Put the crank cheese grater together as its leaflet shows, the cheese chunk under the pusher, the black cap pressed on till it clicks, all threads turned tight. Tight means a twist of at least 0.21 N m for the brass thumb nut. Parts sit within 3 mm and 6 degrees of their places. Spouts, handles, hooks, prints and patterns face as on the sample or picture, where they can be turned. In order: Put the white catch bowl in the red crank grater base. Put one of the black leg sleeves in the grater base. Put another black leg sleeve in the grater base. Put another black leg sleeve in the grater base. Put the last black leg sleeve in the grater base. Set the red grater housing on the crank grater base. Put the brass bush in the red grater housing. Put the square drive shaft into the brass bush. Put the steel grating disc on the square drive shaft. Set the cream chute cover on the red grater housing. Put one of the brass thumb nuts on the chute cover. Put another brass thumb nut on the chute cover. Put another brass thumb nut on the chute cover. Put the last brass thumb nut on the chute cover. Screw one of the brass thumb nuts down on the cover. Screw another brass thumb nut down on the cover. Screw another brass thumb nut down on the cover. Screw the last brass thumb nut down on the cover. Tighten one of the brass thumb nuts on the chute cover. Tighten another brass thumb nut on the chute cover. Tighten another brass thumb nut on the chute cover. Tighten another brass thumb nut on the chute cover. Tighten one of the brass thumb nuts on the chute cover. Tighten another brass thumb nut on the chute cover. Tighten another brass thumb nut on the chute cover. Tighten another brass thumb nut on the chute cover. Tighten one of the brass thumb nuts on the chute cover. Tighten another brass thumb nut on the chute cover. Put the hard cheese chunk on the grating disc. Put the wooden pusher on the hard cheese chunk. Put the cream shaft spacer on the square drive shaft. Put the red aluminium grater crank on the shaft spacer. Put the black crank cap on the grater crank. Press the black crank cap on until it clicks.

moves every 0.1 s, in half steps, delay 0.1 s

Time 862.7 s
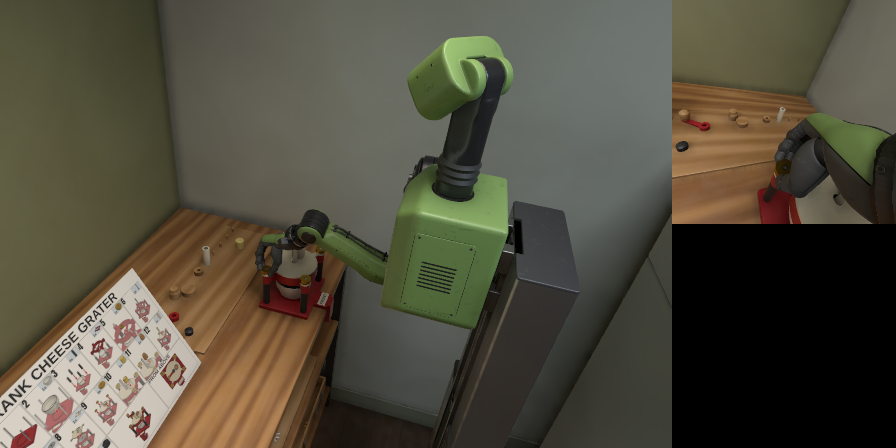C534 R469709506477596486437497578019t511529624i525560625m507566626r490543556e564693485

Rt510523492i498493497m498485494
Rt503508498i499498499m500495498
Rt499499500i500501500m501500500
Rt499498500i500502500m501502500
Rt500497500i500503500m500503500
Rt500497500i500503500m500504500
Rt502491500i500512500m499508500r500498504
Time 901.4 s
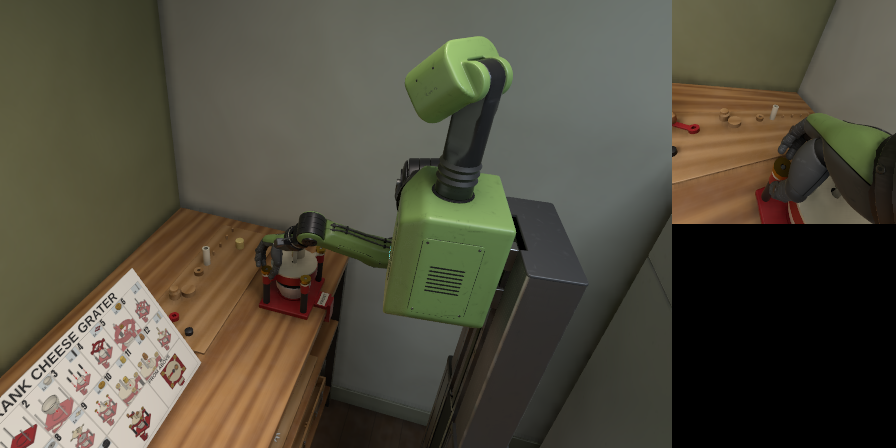C534 R469710507477597488445497583041t515519624i524575625m506575626r490540566e565687499

R497500497513482485500t501509499i499496500m500495499r500500499
R495500496515476481500t500503500i500499500m500498500r500501500
R495500496514476483500t501509498i499495499m500495499r500500498
R497500497516474484500t500496500i500500501m500501500r500500501
R497498497514474486500
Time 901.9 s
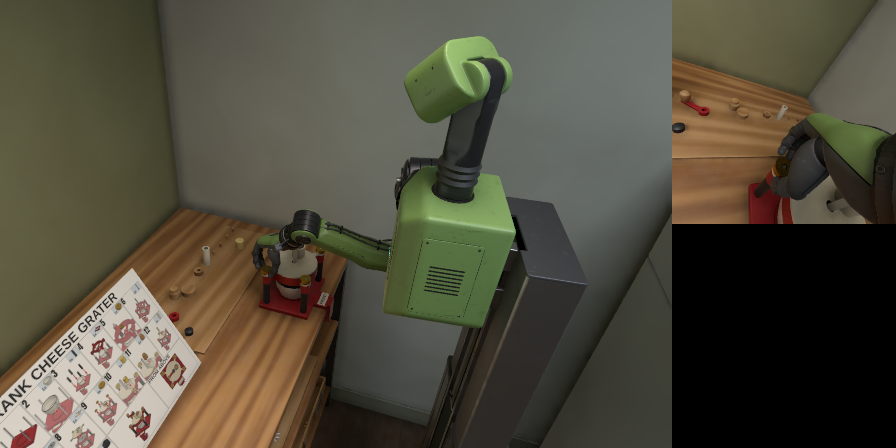C534 R469710507493600498428496570030t516526623i523571625m506570625r490540565e560688497

R500500497516474487500t499494501i500502500r500500501
R498500496515472489500t500498501
R498500496516472490500
R498500496516472490500
R501502496515472491500
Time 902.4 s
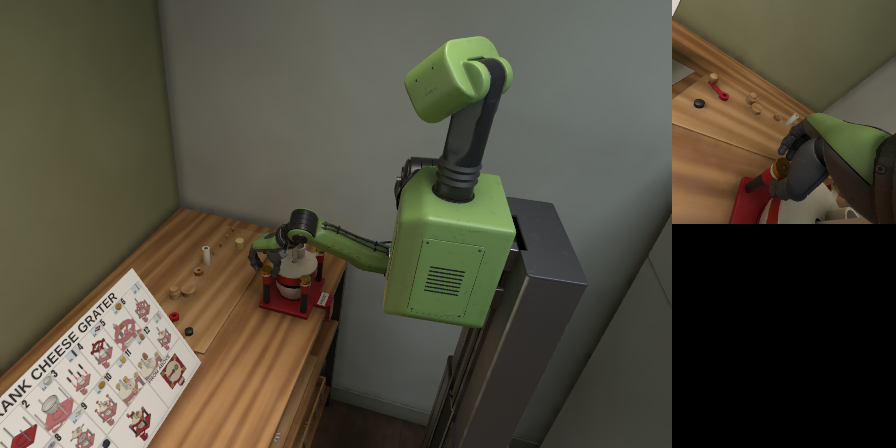C534 R469710507503599512413497548037t515521625i523573625m506573625r490540566e558689495

R499500494516472493500
R501500496516472493500
R500502497515474494500
R500502497510484498500
R501500498504494498500
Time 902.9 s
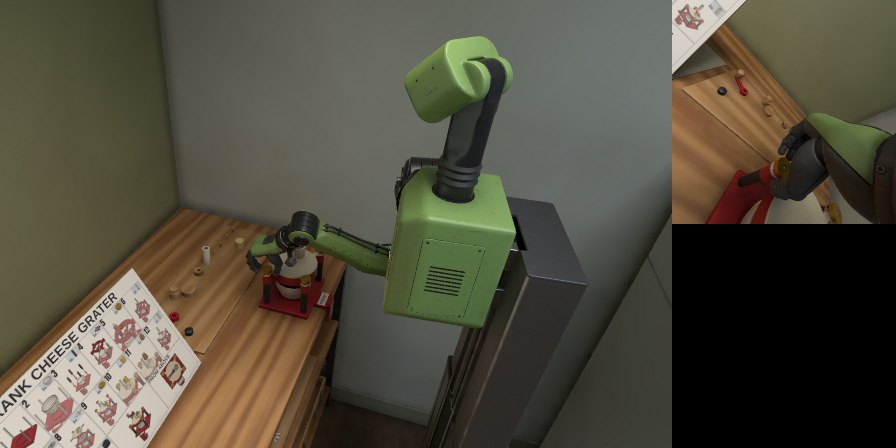C534 R469710506504597525404497528037t515521625i523573625m506573625r490540566e559689494

hold
R498500499500500500500
Rt500505500i500497501m500497501
Rt500506500m500496501
Ri500496500m500495500
